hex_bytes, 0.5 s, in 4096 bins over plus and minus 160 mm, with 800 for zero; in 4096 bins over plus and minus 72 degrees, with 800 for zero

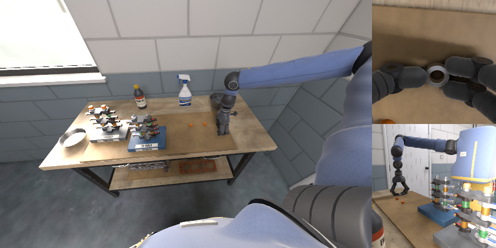R 229 644 567, 0 100 0, 10 0 -100, 18, tips 0 -20 156, 15 21 158, -15 21 158. Base. Head -15 45. Camera 656, 0 72 70, 100 0 0

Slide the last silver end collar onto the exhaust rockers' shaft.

7E87F870F800800800FBC80081F8018007D47F58007DE7FB800800800800800
